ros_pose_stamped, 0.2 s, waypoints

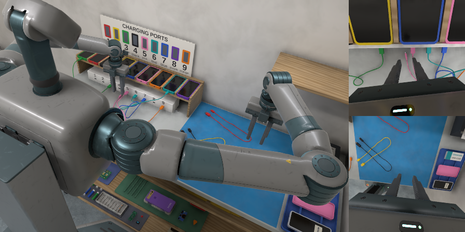R 499 -489 1098, 0 0 -100, -1 -100 0, 40. L 645 275 908, 0 0 -100, 13 -99 0, 40. Base. Camera -280 -501 1839, 66 31 -68, 47 -88 6
right_pose: {position: {x: 0.4992, y: -0.4893, z: 1.0976}, orientation: {x: 1.000, y: -0.003, z: -0.001, w: 0.001}}
right_gripper: {position: 0.0398}
left_pose: {position: {x: 0.6453, y: 0.2746, z: 0.9077}, orientation: {x: 0.998, y: 0.065, z: 0.001, w: 0.002}}
left_gripper: {position: 0.0398}
base: {forward: 0.0000, left: 0.0000, turn_left: 0.000}

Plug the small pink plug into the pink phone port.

left_pose: {position: {x: 0.6464, y: 0.2752, z: 0.9063}, orientation: {x: 0.998, y: 0.065, z: 0.001, w: 0.002}}
